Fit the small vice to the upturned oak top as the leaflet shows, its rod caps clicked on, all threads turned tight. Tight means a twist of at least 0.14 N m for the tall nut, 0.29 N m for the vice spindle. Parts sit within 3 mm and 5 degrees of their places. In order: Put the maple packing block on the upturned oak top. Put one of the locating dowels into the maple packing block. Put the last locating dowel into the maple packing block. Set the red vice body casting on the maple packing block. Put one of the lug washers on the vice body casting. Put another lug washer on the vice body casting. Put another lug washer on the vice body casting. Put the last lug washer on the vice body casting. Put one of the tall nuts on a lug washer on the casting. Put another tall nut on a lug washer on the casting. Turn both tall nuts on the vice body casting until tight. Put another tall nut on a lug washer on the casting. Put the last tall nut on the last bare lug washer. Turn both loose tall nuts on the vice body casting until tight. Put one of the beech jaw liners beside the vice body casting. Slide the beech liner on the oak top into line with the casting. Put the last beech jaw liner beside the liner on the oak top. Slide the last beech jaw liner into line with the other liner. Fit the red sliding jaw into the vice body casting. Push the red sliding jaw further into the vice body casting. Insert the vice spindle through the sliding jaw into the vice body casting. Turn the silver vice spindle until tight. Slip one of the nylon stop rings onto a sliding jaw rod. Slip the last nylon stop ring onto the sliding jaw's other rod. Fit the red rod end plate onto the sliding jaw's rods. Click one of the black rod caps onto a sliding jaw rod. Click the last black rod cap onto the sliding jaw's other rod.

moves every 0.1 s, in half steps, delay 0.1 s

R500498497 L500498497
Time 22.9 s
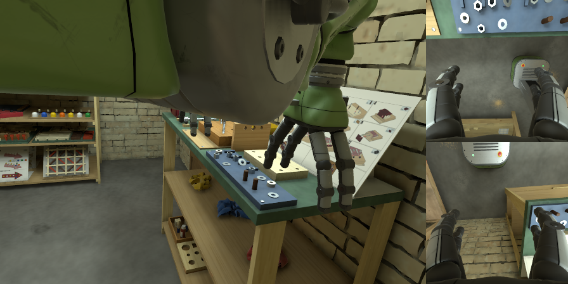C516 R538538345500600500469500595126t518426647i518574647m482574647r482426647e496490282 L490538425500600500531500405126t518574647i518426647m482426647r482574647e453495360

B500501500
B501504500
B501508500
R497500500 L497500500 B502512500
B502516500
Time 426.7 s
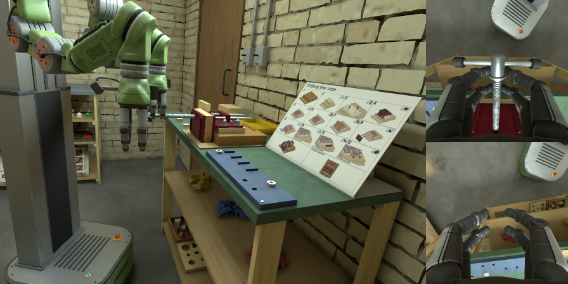C516 R457545396500600501479499598027t518478647i518522647m482522647r482478647e395500438 L451547491500600500465499594018t518517646i518483646m482488646r482513646e395499542

hold
hold
hold
hold
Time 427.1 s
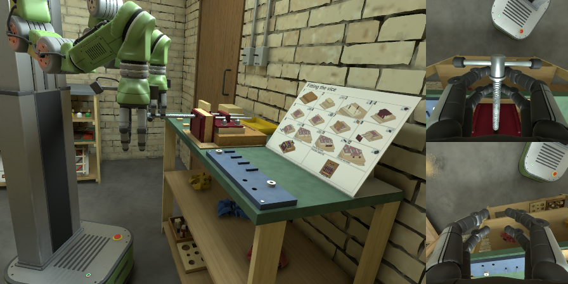C516 R457545396500600501479499598027t518478647i518522647m482522647r482478647e395500438 L451547491500600500465500594018t518517646i518483646m482488646r482513646e395499543

L499498502
hold
Lr500477489
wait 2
L504496505501500498500e500492500
L508496509501498496500
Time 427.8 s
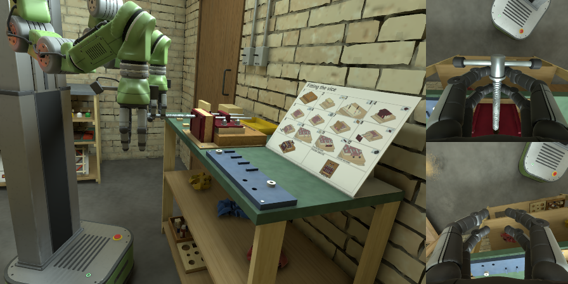C516 R457545396500600501479499598027t518478647i518522647m482522647r482478647e395500438 L451547491500600500465500594018t518517646i518483646m482488646r482513646e395499542

L507496508
hold
hold
hold
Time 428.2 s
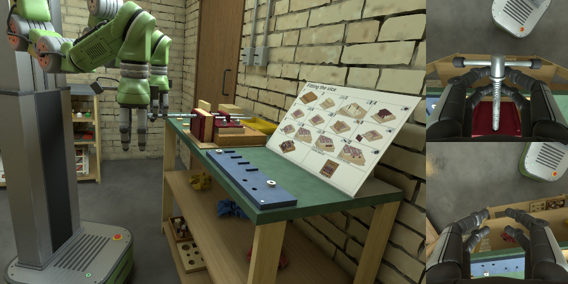C516 R457545396500600501479499598027t518478647i518522647m482522647r482478647e395500438 L453547492502600501464500593018t518517646i518483646m482488646r482513646e395498543

hold
L499498502500502500500
L500498503
L508496506
L516496509
L520496510
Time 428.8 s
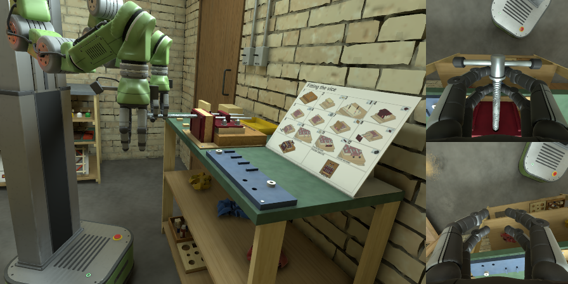C516 R457545396500600501479499598027t518478647i518522647m482522647r482478647e395500438 L454547493501600500465500594018t518517646i518483646m482488646r482513646e396498542

L520496510
L520494510
L523496512
L528496513
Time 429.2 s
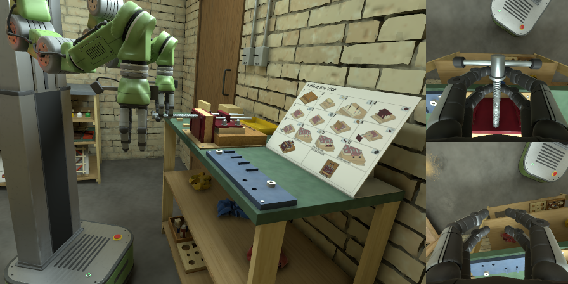C516 R457545396500600501479499598027t518478647i518522647m482522647r482478647e395500438 L458547494501600501465500594018t518517646i518483646m482488646r482513646e398498542

L530496513
L532496514
L534496515
L532496517
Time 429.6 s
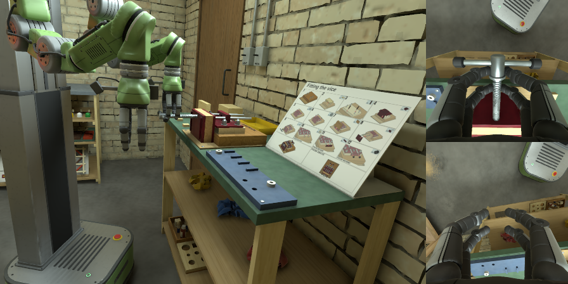C516 R457545396500600501479499598027t518478647i518522647m482522647r482478647e395500438 L465547497501600501465500594018t518517646i518483646m482488646r482513646e402498540

L531496515
L532496514
L532496514
L529494514
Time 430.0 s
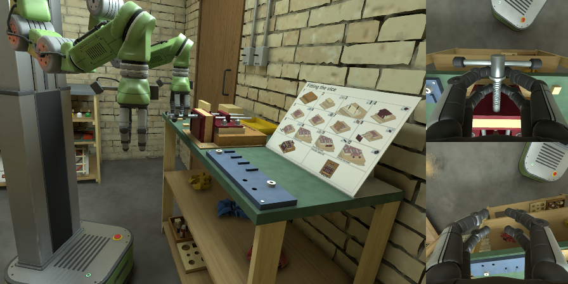C516 R457545396500600501479499598027t518478647i518522647m482522647r482478647e395500438 L472548499501600501465500594018t518517646i518483646m482488646r482513646e407497539

L523496512
L522496511
L518496509
L516496509
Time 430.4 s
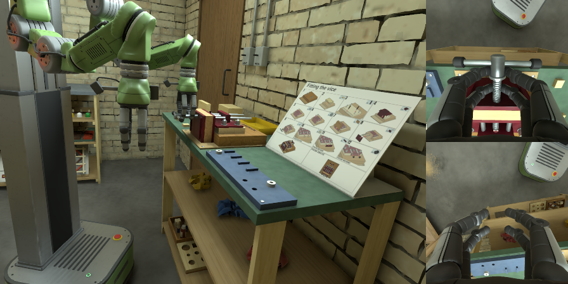C516 R457545396500600501479499598027t518478647i518522647m482522647r482478647e395500438 L479548502501600501465500594018t518517646i518483646m482488646r482513646e412497538

L514496508
L508496506
hold
hold
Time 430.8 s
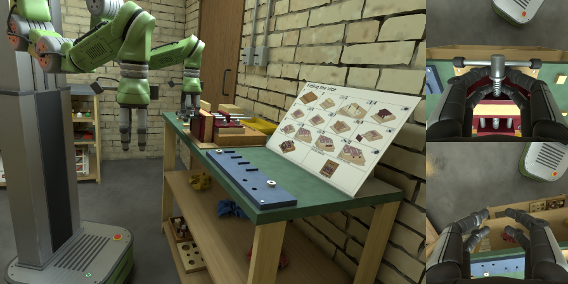C516 R457545396500600501479499598027t518478647i518522647m482522647r482478647e395500438 L482548503501600501465500594018t518517646i518483646m482488646r482513646e413497538

hold
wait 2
L499498502t500489496i500516494m500516493r500482492
L499498502500502500500t500496499i500505499m500506498r500494498
Lt500501500i500499500m500499500r500501500
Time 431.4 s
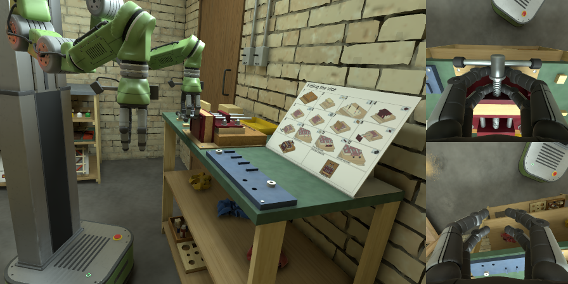C516 R457545396500600501479499598027t518478647i518522647m482522647r482478647e395500438 L482548503501600501465500594019t518518646i518483646m482488646r482513646e413497538

L498498503500500500500t500501500i500499500m500499500r500501500
Lt500502500i500499500m500498500r500501500
L496496502t500502500i500498500m500498500r500502500
L497484500t500506500i500495500m500493500r500507500
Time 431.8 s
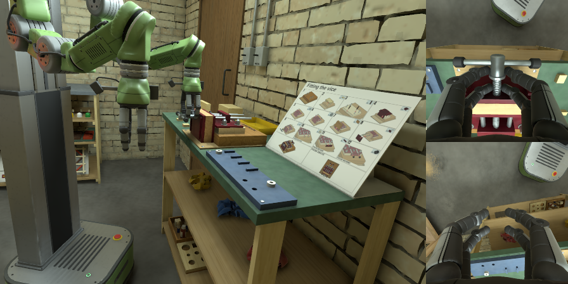C516 R457545396500600501479499598027t518478647i518522647m482522647r482478647e395500438 L482547503501600501466500594023t518520647i518481646m482485647r482516647e413497538

L499470502t500506500i500493500m500490500r500510500
L499466502t500504500i500495500r500508500
L498468503
L496480502
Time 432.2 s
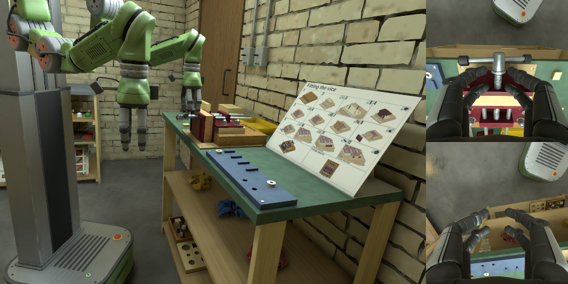C516 R457545396500600501479499598027t518478647i518522647m482522647r482478647e395500438 L482542503501600501466500594035t518526647i518475646m482476647r482524647e414494538

hold
hold
hold
L484500495504500491500t500495500i500505500m500506500r500495500
L462500487508500479500
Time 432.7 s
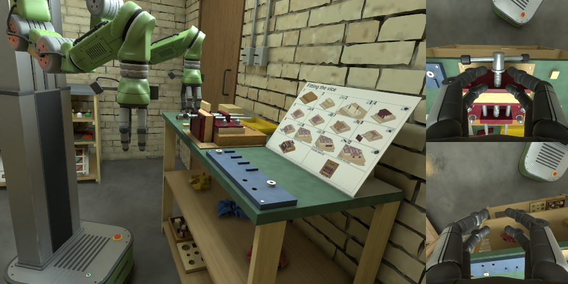C516 R457545396500600501479499598027t518478647i518522647m482522647r482478647e395500438 L482540503501600501466500594035t518526647i518475646m482475647r482525647e414493538

L438504479512500467500t500495500r500495500
L425510477517498458500t500495500i500505500m500506500r500495500
L425520477517500453500t500495500i500505500m500506500r500495500
L434530478516500455500t500495500m500506500r500495500
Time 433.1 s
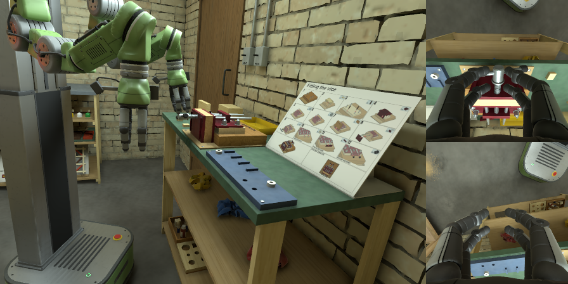C516 R457544396500600501479499598027t518478647i518522647m482522647r482478647e395500438 L469541498528596511465499594023t518519647i518480646m482482647r482519647e394502543

L452536484514500461500t500495500i500505500m500506500r500495500
Re500498500 L472536491513500470500t500495500i500505500m500506500r500495500e471536518
L491530498507500480500t500495500i500505500m500506500r500495500
L506520505503500490500t500495500i500505500m500506500r500494500
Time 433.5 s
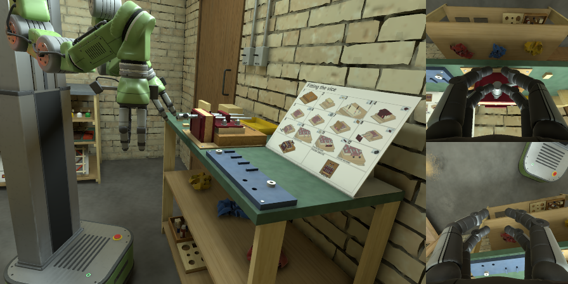C516 R457545396500600501479499598027t518478647i518522647m482522647r482478647e395499438 L462548496550585519465499594012t518513647i518485647m482488647r482514647e387508546

L512508507t500495500i500505500m500506500r500494500
L514504511t500495500i500505500r500494500
L516500509t500495500i500505500r500495500
L516498509i500505500m500502499
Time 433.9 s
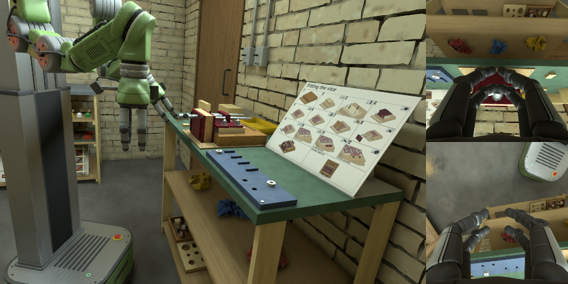C516 R457545396500600501479499598027t518478647i518522647m482522647r482478647e395499438 L464550496554582520465500594000t518507647i518491647m482494647r482508647e387510547

L518498509t500494497i500509496m500511495r500489495
L518498509t500492496i500512495m500513494r500487494
L517498510t500496498i500505497m500507497r500493497
L514498508i500505498m500507497r500493497
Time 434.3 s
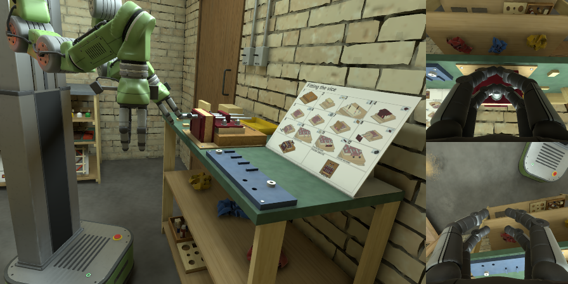C516 R457545396500600501479499598027t518478647i518522647m482522647r482478647e395499438 L468550498553582520465500594000t518505646i518493647m482495647r482506647e388510546

L508498506m500506497r500494497
L504498505501500498500
Lt500497498
Lm500506497
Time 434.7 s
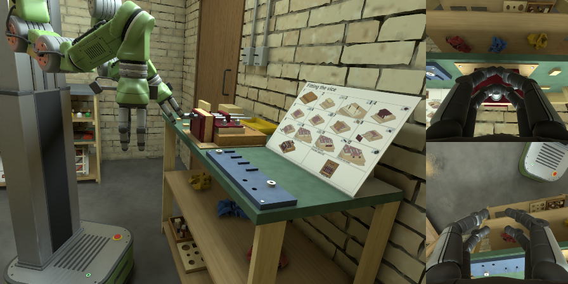C516 R457544396500600501479499598027t518478647i518522647m482522647r482478647e395499438 L469550499554582520465499594000t518505647i518493647m482494647r482506647e389510546

Li500505498r500494498
Lm500505498
Lr500495498
hold
L503496502t500497499i500504498
L500490497501500496500
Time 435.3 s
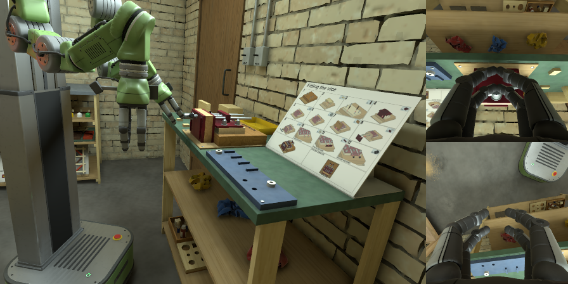C516 R457544396500600501479499598027t518478647i518522647m482522647r482478647e395499438 L469550499554582521465499594000t518506646i518493647m482494647r482506647e389510546

L496482492503500490500m500505498r500496498
L500470487504500481500
L505462484508500476500m500504497
L507458480509500474500
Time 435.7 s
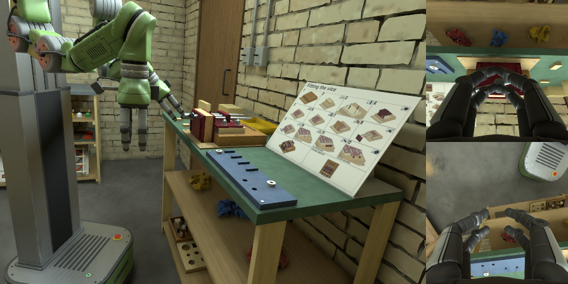C516 R457545396500600501479499598027t518478647i518522647m482522647r482478647e395499438 L470546497561576523465500594000t518506646i518493647m482494647r482507647e388510545

L510460483509500474500
L521474496506500482500t500498498m500504498r500496498
L528488509
L529496514
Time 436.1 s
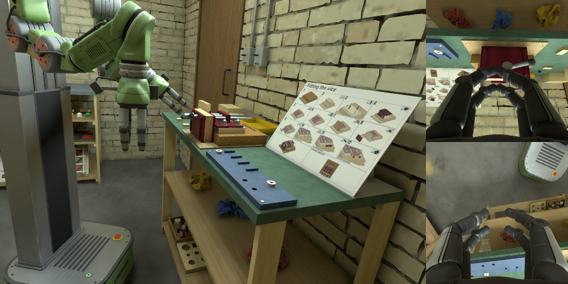C516 R457545396500600501479499598027t518478647i518522647m482522647r482478647e395499438 L474539494571565527465500594000t518506646i518493646m482494646r482506646e389510543

L524500511
L517506498t500497499
L510516483
L510536470
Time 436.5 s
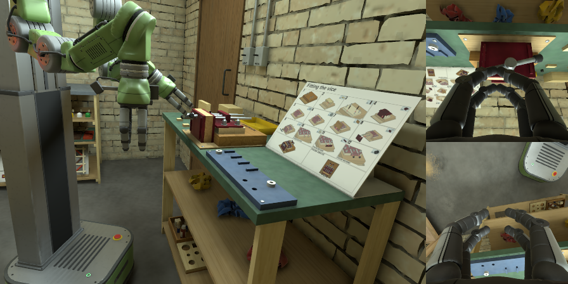C516 R457544396500600501479499598027t518478647i518522647m482522647r482478647e395499438 L479540494571565526465500594000t518506646i518493646m482494646r482506646e391510541

L511556468
L507570480
L498576499
L489574524
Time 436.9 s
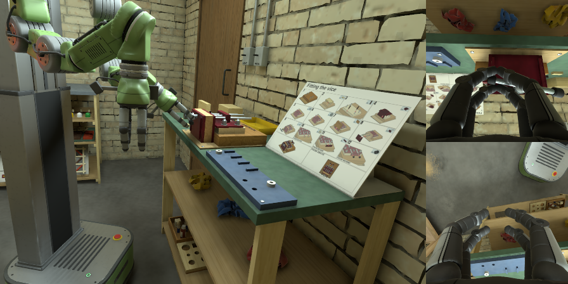C516 R457545396500600501479499598027t518478647i518522647m482522647r482478647e395499438 L481554489571565527465500594000t518506646i518493646m482494646r482506646e394513537

L482564544i500503498r500497498
L477548565t500493497i500509496m500511496r500492496
L475524574t500484491i500522487m500524486r500478487
L473500577t500476485i500534477m500535476r500467477
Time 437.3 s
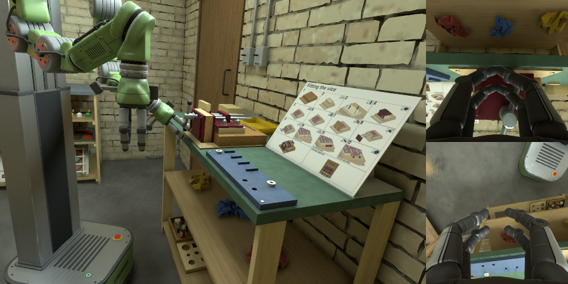C516 R457545396500600501479499598027t518478647i518522647m482522647r482478647e395499438 L478564498571565527465500594000t518505646i518493646m482494646r482505645e390516543

L473476572t500476485m500535476r500466477
L476456562t500477486
L484438545t500477486
L492426524t500478486m500534477
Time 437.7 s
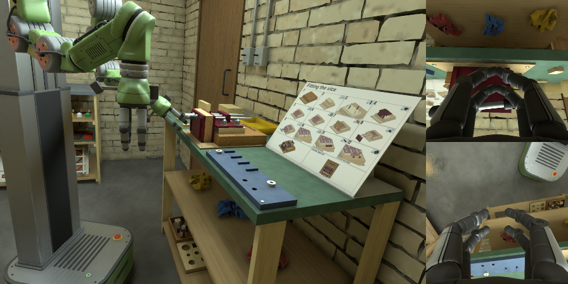C516 R457544396500600501479499598027t518478647i518522647m482522647r482478647e395499438 L473558512571565526466500594000t518504645i518494645m482495645r482504645e381515555

L500422503t500484490i500525485m500526484r500475484
L511422478t500491495i500516492m500517491r500484492
L517434460t500498498i500505497m500507496r500494497
L524452441t500501500i500501500m500502499r500499499
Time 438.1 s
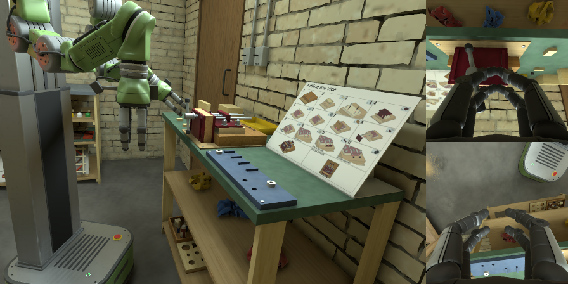C516 R457544396500600501479499598027t518478647i518522647m482522647r482478647e395499438 L474543511572565526466500594000t518505645i518494645m482495645r482505645e381512556

L527470430i500500499m500502499
L527498428m500502499
L526520432t500499499i500501499
L519544444r500497499
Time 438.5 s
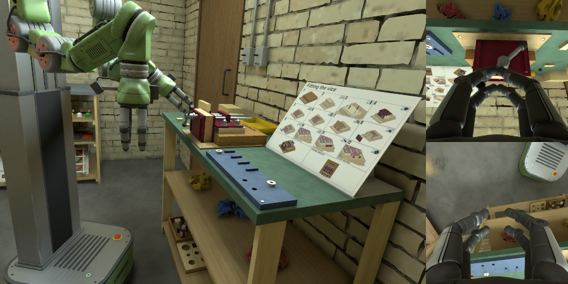C516 R457545396500600501479499598027t518478647i518522647m482522647r482478647e395499438 L479539497571565527465500594000t518506645i518493645m482494646r482507645e390510544

L514560461t500490495i500514493m500514492r500485492
L506572482t500482489i500526484m500526482r500474482
L499576502t500506501i500495502m500494501r500506501
L488574526t500504502i500496503m500494502r500505502
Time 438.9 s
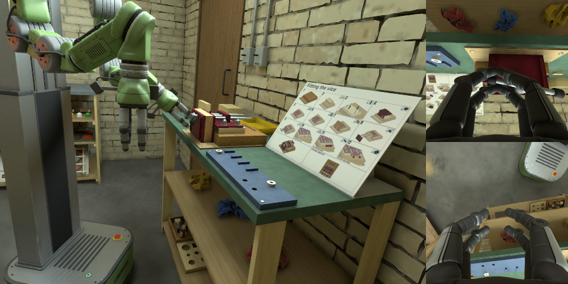C516 R457545396500600501479499598027t518478647i518522647m482522647r482478647e395499438 L482552489571565527465500594000t518504644i518494644m482495644r482505644e394512536

L481564548t500505502r500507503
L478546566i500499501m500496501
L474524575t500500501i500502500m500498501r500503501
L471498576i500503500m500500501r500501501
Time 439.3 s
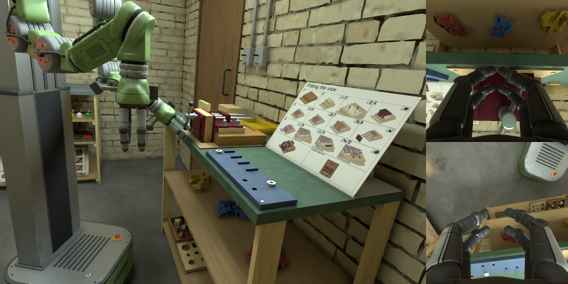C516 R457545396500600501479499598027t518478647i518522647m482522647r482478647e395499438 L479564499571565527465500594004t518510646i518490647m482489646r482510646e390515543

L473474572t500498500i500503500m500496500r500499500
L479454559t500496500i500503500m500497500r500499501
L485436544m500498500r500498501
L493426522t500497500m500498500r500497500
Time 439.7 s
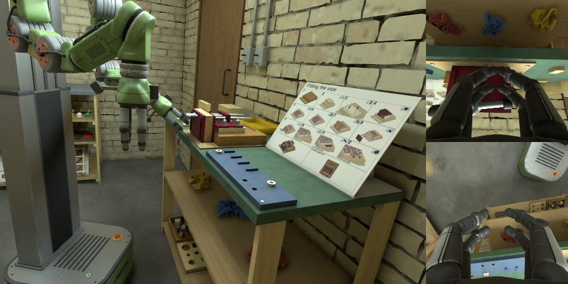C516 R457544396500600501479499598027t518478647i518522647m482522647r482478647e395499438 L473558513571565526466500594000t518508647i518493647m482487646r482509647e381515555

L504416498t500496497i500508496m500504498r500494497
L512422477t500486492i500522488m500520490r500481489
L518436459t500484491i500526485m500524488r500479487
L524454441t500491496i500515493m500509496r500491496
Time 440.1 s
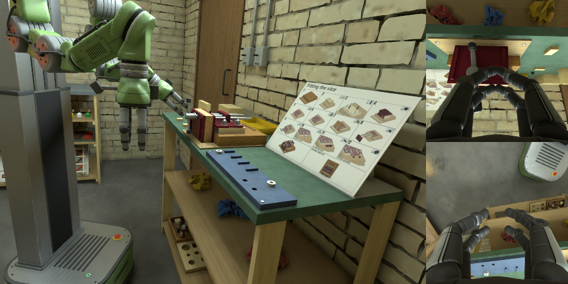C516 R457544396500600501479499598027t518478647i518522647m482522647r482478647e395499438 L475543511571565526466500594000t518506646i518495646m482492644r482503644e381511556

L527472430t500498499i500505498m500499501r500501501
L525500429t500499499i500504498m500498501
L524522431r500501500
L522544444i500504498
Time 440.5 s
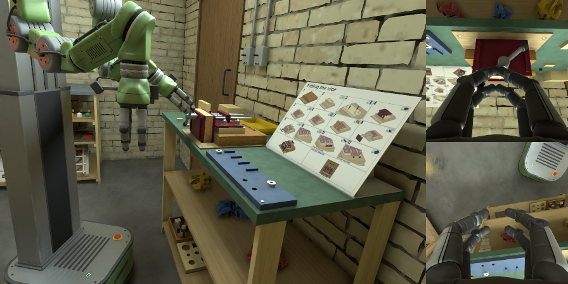C516 R457545396500600501479499598027t518478647i518522647m482522647r482478647e395499438 L480539497571565527465500594000t518507646i518495647m482491645r482505645e390510544

L514562461
L505574484m500501500
L496576505r500499500
L488572529t500498499
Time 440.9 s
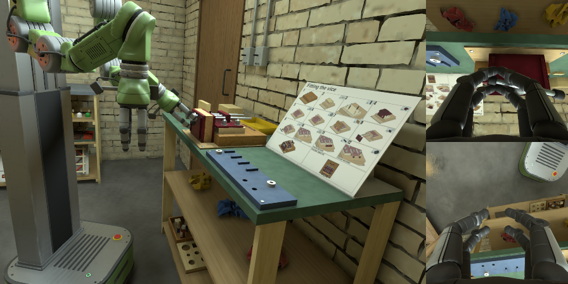C516 R457545396500600501479499598027t518478647i518522647m482522647r482478647e395499438 L483554490571565527465500594000t518507646i518495646m482490645r482505645e394512537

L481564548r500499500
L477544565t500493497i500510495m500507497r500494497
L472522574t500484491i500523486m500521489r500481489
L473496577t500475485i500534476m500532480r500471479
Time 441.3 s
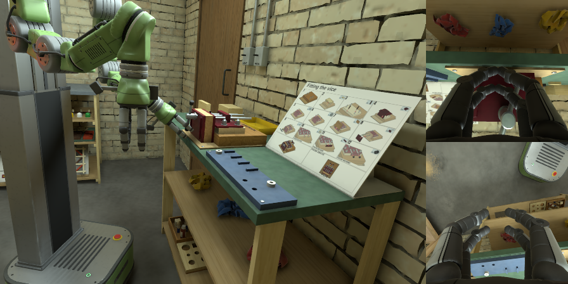C516 R457545396500600501479499598027t518478647i518522647m482522647r482478647e395499438 L479564499571565527465500594000t518507646i518495646m482491645r482503644e390515543

L475474571i500534476r500471480
L477454560
L485436544
L494424521m500529481r500473481
